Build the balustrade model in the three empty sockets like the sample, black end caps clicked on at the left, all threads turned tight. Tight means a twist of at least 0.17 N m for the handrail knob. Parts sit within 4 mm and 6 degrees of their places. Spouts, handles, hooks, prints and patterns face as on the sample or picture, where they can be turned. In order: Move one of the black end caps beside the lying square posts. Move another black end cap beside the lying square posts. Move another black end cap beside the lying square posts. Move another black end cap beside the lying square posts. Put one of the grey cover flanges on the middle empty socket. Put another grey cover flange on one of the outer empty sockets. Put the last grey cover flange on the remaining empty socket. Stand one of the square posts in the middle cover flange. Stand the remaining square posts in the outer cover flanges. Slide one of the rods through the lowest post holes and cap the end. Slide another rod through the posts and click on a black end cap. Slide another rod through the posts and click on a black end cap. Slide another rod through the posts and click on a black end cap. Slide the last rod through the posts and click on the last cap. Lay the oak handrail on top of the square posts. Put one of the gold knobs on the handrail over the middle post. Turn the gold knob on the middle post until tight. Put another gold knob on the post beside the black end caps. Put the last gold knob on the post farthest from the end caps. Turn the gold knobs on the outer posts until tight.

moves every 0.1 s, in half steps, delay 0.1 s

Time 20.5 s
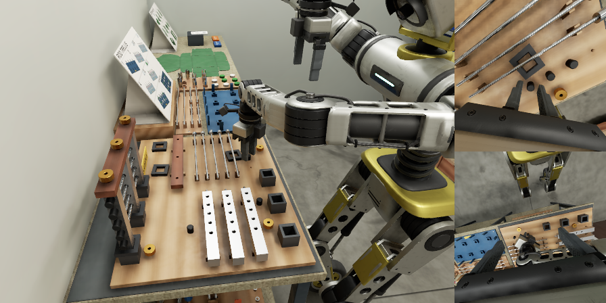C535 R549561435500600500513500401110e545518506 L517633441500600500561500579030e538563373

hold
L500500500500500500470
hold
hold
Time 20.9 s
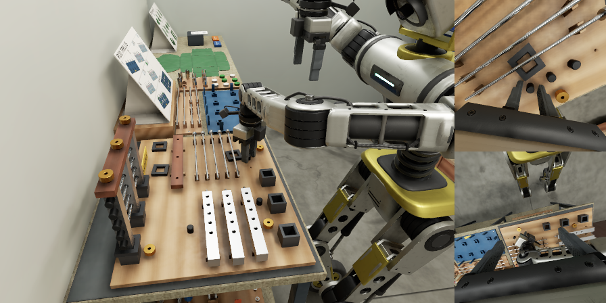C535 R549561435500600500513500401110e545518506 L517634441500600501561500579024e538564373

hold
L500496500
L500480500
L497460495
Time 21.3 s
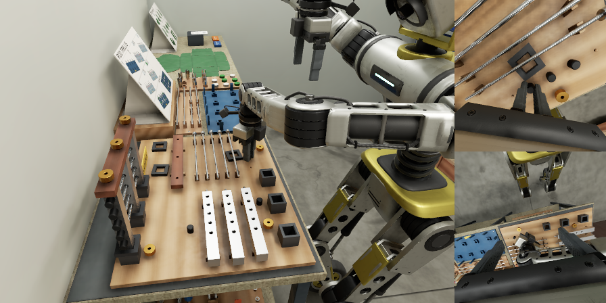C535 R549561435500600500513500401110e545518506 L517633441500600501561500579014e538564373

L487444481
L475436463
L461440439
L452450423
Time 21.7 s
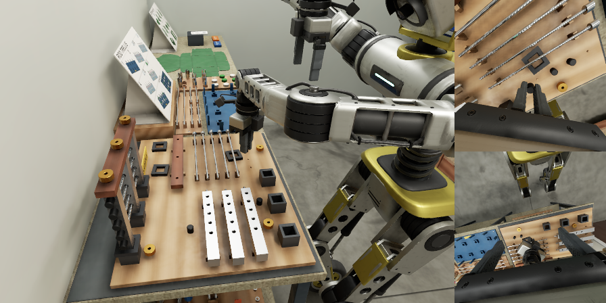C535 R549561435500600500513500401110e545518506 L513621436499600501561500579014e537558369

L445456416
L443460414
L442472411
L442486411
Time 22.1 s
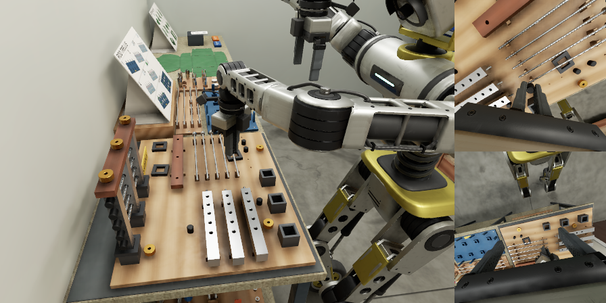C535 R549561435500600500513500401110e545518506 L502612417500600501561499579015e537552356

L442506411
L442524411
L443540414
L445548418
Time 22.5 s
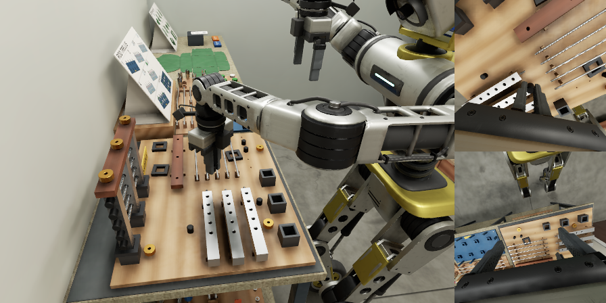C535 R549561435500600500513500401110e545518506 L490614398500600501561499579014e538553345

L450548421
L453544426
L464534444
L474522464
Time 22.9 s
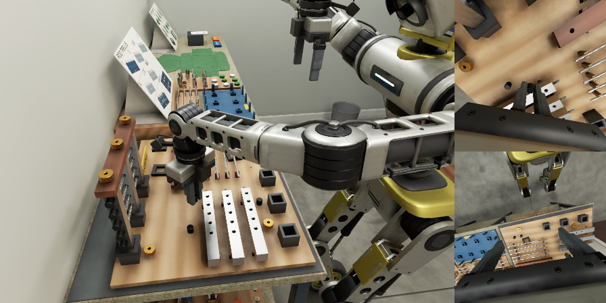C535 R549561435500600500513500401110e545518506 L479624382500600501561499579014e538559341

L487512483
hold
hold
hold
L500510500
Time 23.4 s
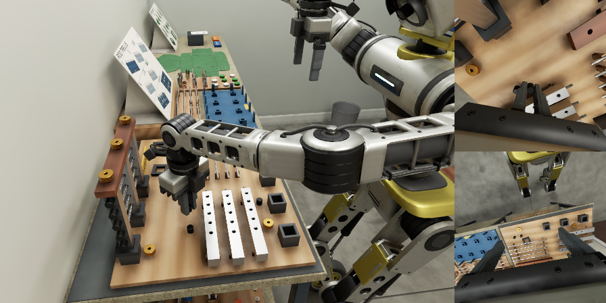C535 R549561435500600500513500401110e545518506 L477626379500600501561500579014e538561341

L502520500
L502526500
L502526500
L500522500
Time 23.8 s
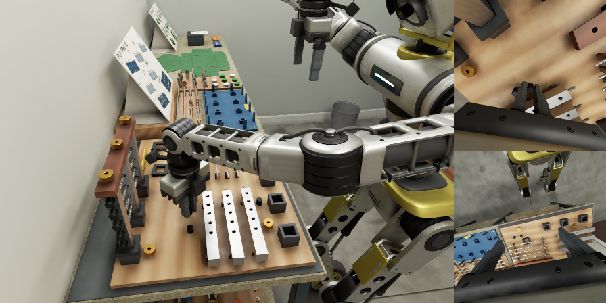C535 R549561435500600500513500401110e545518506 L477630379500600501561500579014e538563342

L500516500500500500510
L500510500
hold
hold
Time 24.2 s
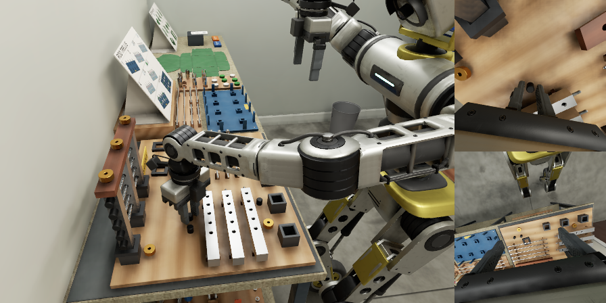C535 R549561435500600500513500401110e545518506 L477633379500600501561500579024e538565342

hold
hold
R491516504500502502460 L500480498
R482534509499504504460 L505462495500502500500
R470556517501506506460 L517450477504504503500
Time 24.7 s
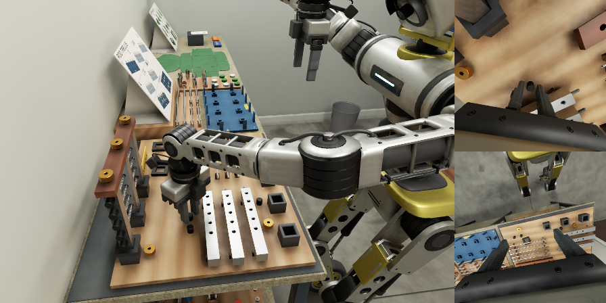C535 R548563435499600500512500401076e545519506 L477631378500600501561500579024e538564342

R461572521500508508460 L531448457505508505500
R455584524500510510500e497540528 L545450437509512506500
R452588525500512512500e499540526 L554454429511514506500
R452590525500512512500e497544524 L560458422511514506500
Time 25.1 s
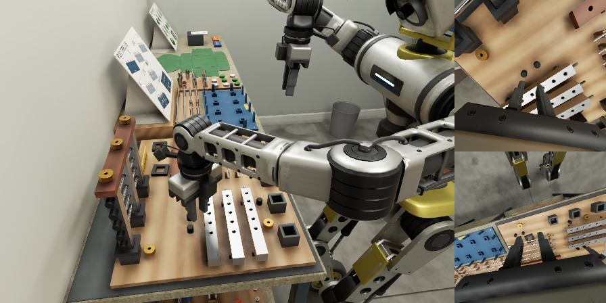C535 R539579440493600500505500400030e544527511 L485620369496600505566499575024e544558326

R452590525500510510500e498544522 L562458422511514506500
R450590525500510510500e497546518 L560458422513514507500
R452588525502510513500 L560458422513514507500
R452588525502510513500 L560458422511514506500
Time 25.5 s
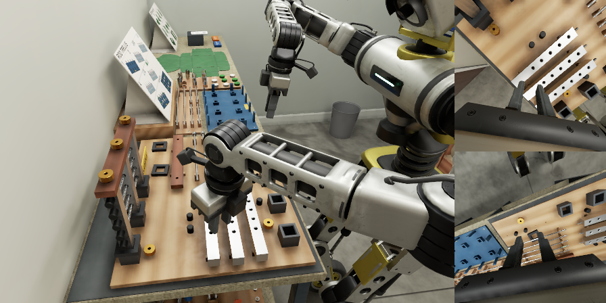C535 R529599445486599501497501400030e543536516 L498611352491599514574497568024e559555305

R452588527500510512500 L560458422511514506500
R452584525500510512500 L557460425511514506500
R457576522500510510500 L552462433509514506500
R466558516500508508500 L540472449507510503500
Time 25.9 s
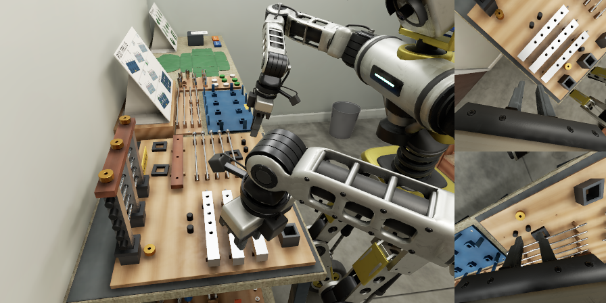C535 R519617450478597503490501400030e542546518 L511602337487596523580496559024e579555291

R477538512499506506500e500512502 L527482466506506503500
R489518506 L513490484e520494494
L503496494e504494499
R500500500 Le498494502
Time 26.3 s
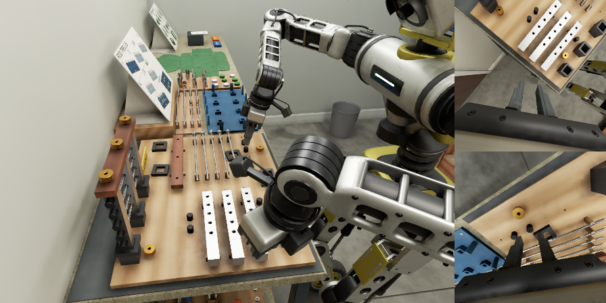C535 R515624452474597503486500401030e542550518 L516599331486595527583496556024e589554287

hold
hold
hold
hold
R500520498
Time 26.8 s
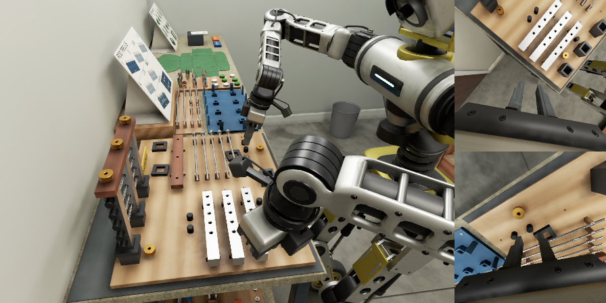C535 R515624452474597503487500401030e542550519 L515599330486595527583496556024e589554287

R500538498502500500500
R500544500
R500538500
R500524500
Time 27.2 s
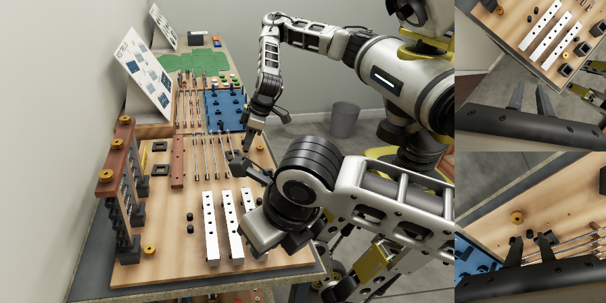C535 R515630452474597504487501401030e540553517 L515599330486595527583496556024e589554287

hold
hold
R500498500500498500470
hold
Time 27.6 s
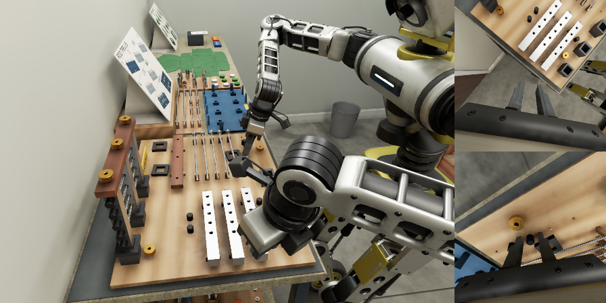C535 R515633452474597504487501401030e540555517 L515599330486595527583496556024e589554287

R500500500500500500500
hold
R500498500
R500480500
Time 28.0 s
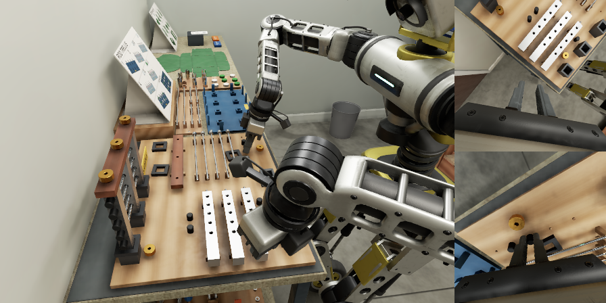C535 R515633452474597504487501401014e540555517 L515599330486595527583496556024e589554287

R497460495
R488444479
R477436463
R461440439
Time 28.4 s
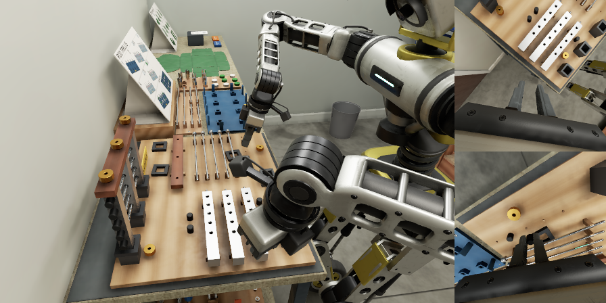C535 R513624449474597504487500401014e540551516 L515599331486595527583496556024e589554287

R450450421e453470426
R446456412e453472416
R444460412e460478413
R444472412
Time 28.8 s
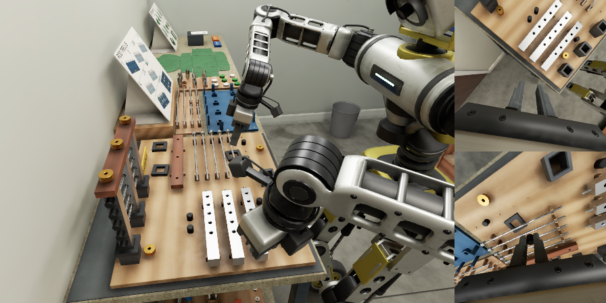C535 R503613433475597504487501401014e531545502 L515599330486595527583496556024e589553287

R442486409
R442506409
R442524409
R444540412
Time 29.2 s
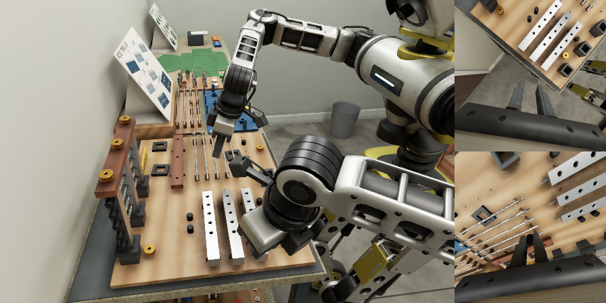C535 R491612413475597504487501401014e525545482 L515599330486595527583496556024e589553287

R445548416
R448550421
R453546428
R464536444
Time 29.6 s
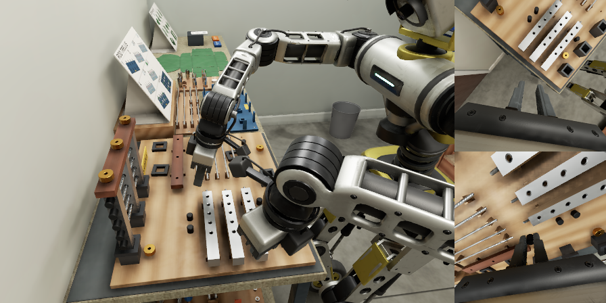C535 R480621395475597504487501401014e523553460 L515599330486595527583496556024e589553287

R474524464
R487514483
R495506495
hold
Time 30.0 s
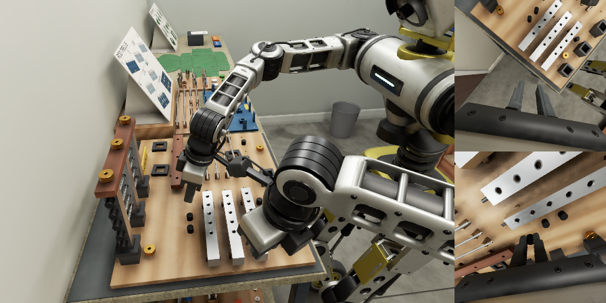C535 R476625388474597504487501401014e525559448 L515599330486595527583496556024e589553287

hold
R500512502
R500522502
R500528500
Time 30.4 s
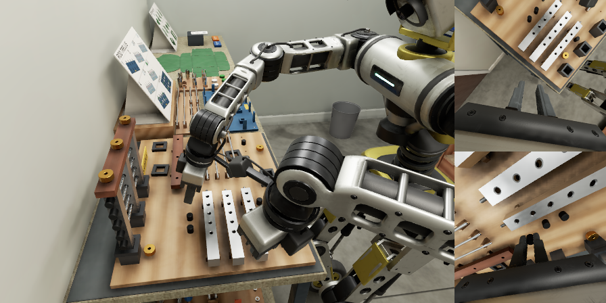C535 R476627389474597504487501401014e525559448 L515599330486595527583496556024e589553287

R500526500
R500524500
R500518500500500500511
hold
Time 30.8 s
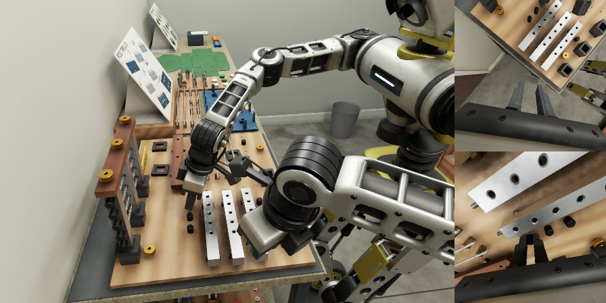C535 R476632389474597504487501401014e526562447 L515599330486595527583496556024e589553287

R500502500
hold
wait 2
R502482502
R505462507498502498505
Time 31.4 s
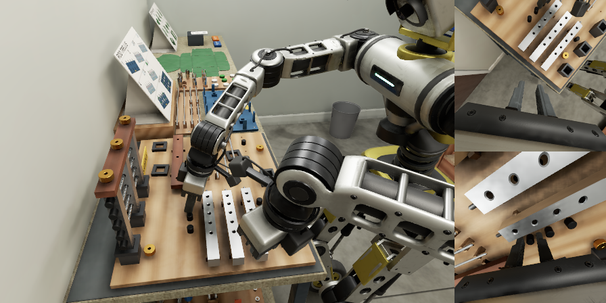C535 R476633389474597504487501401025e526563447 L515599330486595527583496556024e589553287

R513448527495508493500
R525448548492514488500
R535452570489520482500
R543456582486524477500
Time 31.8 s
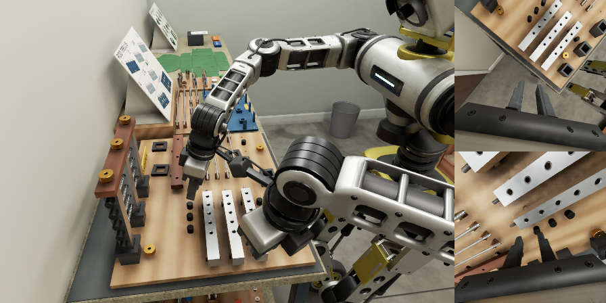C535 R479624394479598502482498402030e524557456 L515599330486595527583496556024e589553287

R548458587485526475500
R548458587486526475500
R548464587486526475500
R548472587486526475500e527492605
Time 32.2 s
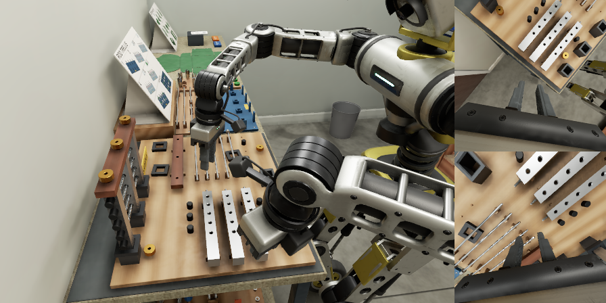C535 R488615412495600494464493407030e523553479 L515599331486595527583496556024e589553287

R548486589486526475500e535500604
R546500588486526475500e540508597
R548518587485526475500
R546528586486526475500
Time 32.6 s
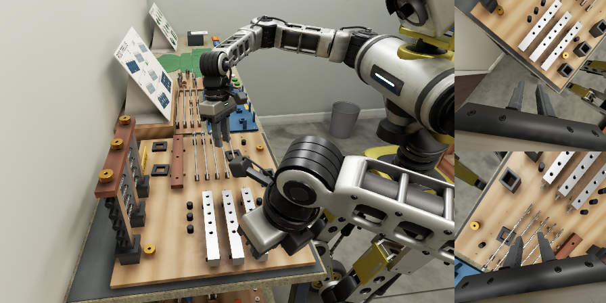C535 R498611430510598484446492417030e530552501 L515599330486595527583496556024e589554287

R546534586486524475500 L500498500
R545536586486524475500
R543536582486524477500
R541532575488522479500
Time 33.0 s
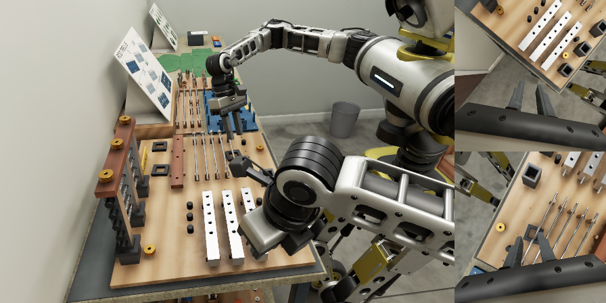C535 R508618449523593471430495429030e542559519 L515599330486595527583496556024e589554287

R532524557491516484500
R519516538494512489500
R509508518
hold
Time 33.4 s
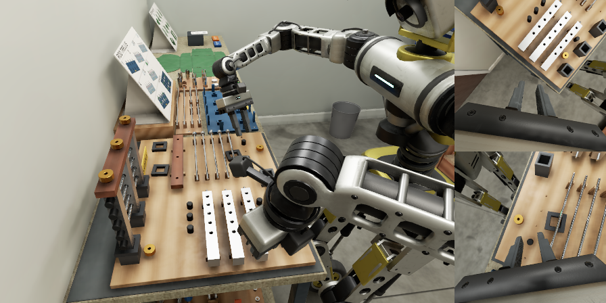C535 R514623461530587460421499439030e552562528 L516599330486595527583496556024e589554287

hold
hold
hold
R500520500500500498500
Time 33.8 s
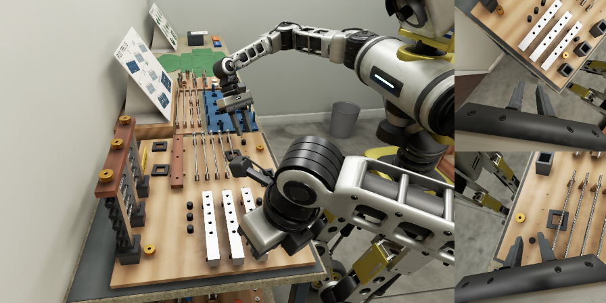C535 R515623462530587460420500439030e553562529 L515599330486595527583496556024e589554287

R500538498
R502544498
R500538498
R500524500
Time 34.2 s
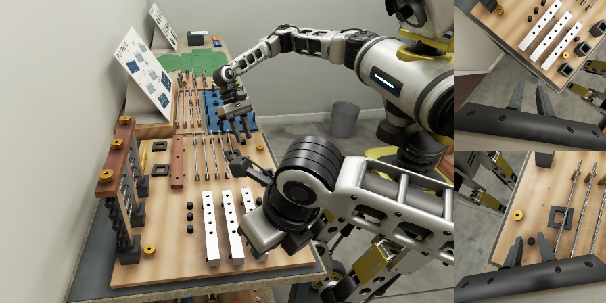C535 R515630462531586460420500439030e552564528 L515599330486595527583496556024e589554287

R500510500
hold
R500500500500500500470
hold
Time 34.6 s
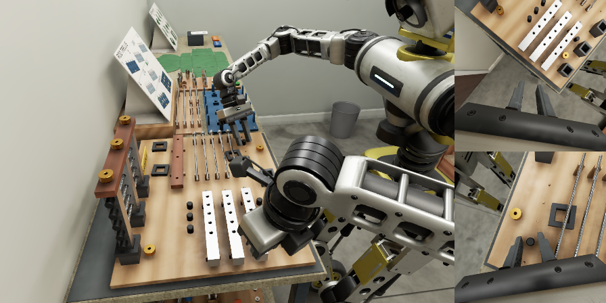C535 R515633462531586460420500439024e552565527 L515599330486595527583496556024e589554287

hold
hold
R500496500e500492500
R500480498e502484502
R499462496
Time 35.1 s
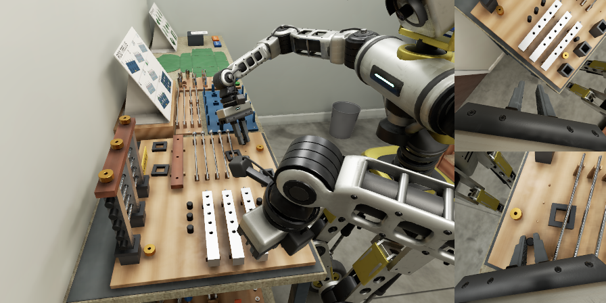C535 R515632462531586460420500439014e552565527 L515599330486595527583496556024e589554287

R492448478500506500500
R484440454500514500500
R475450428500520500500
R469462408500526500500
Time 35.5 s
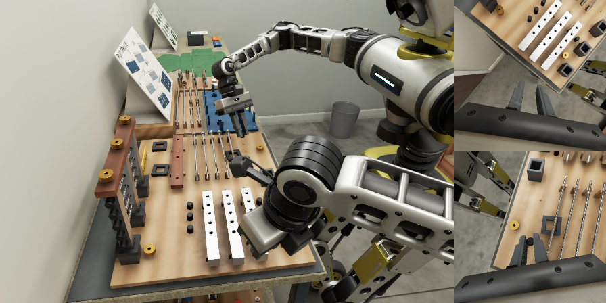C535 R513621455528587458417500445014e550561527 L516599330486595527583496556024e589553287

R464468399500528500500
R464468399500528500500
R464468399498530500500e451482446
R464470399498530500500
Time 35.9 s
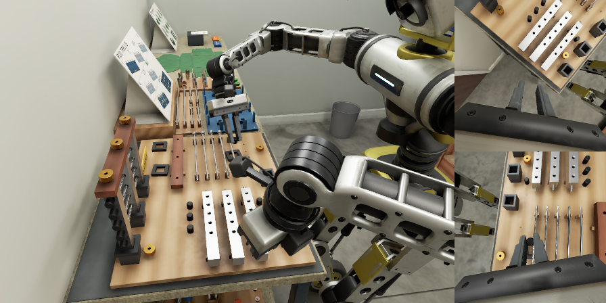C535 R505614434519587454407501463014e540560517 L515599330486595527583496556024e589553287

R464474399500530502500
R464480399500530502500
R462490399500530500500
R462504399500530500500
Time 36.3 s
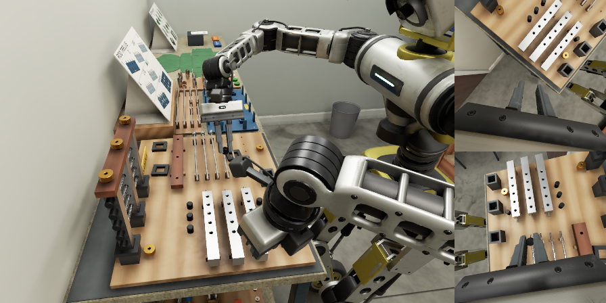C535 R498609412509587451401500484014e531556503 L515599330486595527583496556024e589553287

R462518399500530500500
R464526399500530502500
R464534401500530502500e479504406
R464536403500530502500e486506404
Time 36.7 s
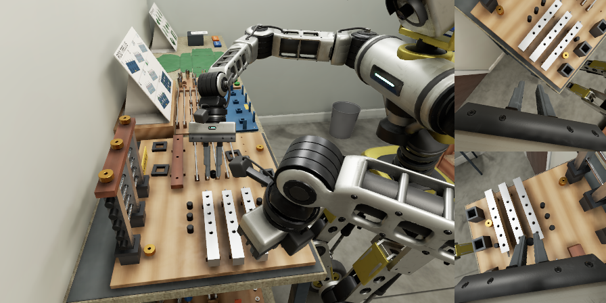C535 R491613390498587450400501505014e524556485 L515599330486595527583496556024e589553287

R463538405500530500500e491512397
R465538406500528500500
R466536410500528502500
R469532417500526502500
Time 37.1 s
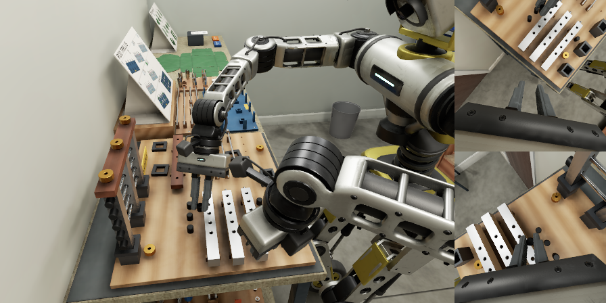C535 R484620370488587452403501526014e523558462 L515599330486595527583496556024e589553287

R476524436500520502500
R484518458500514500500
R489510482
hold
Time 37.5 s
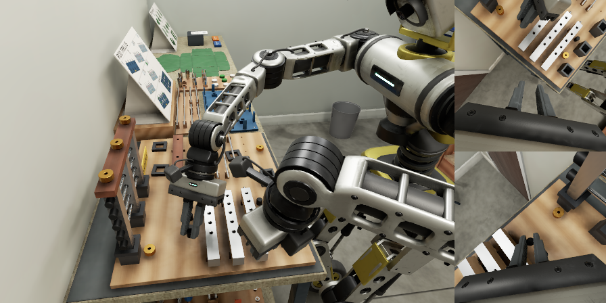C535 R479625358481587453408501538014e527563444 L515599330486595527583496556024e589553287

hold
hold
R500512502
R500522502
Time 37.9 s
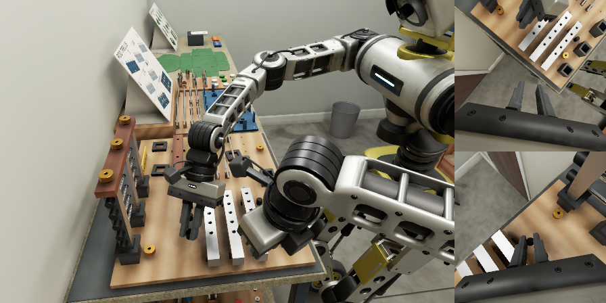C535 R479625358481586453408501538014e527563443 L515599330486595527583496556024e589553287

R502528500
R502526500
R500524500
R498518500500500500511
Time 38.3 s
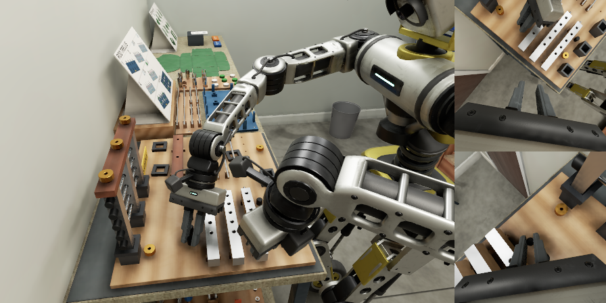C535 R479631358481587454408501538014e528566442 L515599330486595527583496556024e589553287

R500510500
hold
hold
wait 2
R500480502
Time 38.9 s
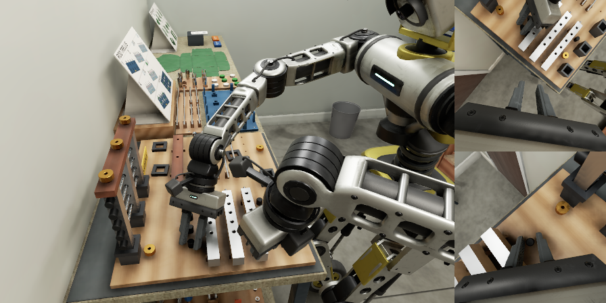C535 R479633358481587454408501538025e528568442 L515599330486595527583496556024e589553287

R496460509500504500536
R490450531502514498500
R481454555503524496500
R475460575503532496500
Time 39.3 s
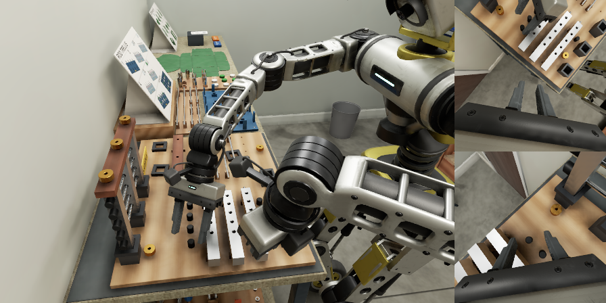C535 R478626361480587455409501542061e526563445 L515599330486595527583496556024e589553287

R471468586503536496500
R471470588503538494500
R470470590505538493500
R471470588505538493500
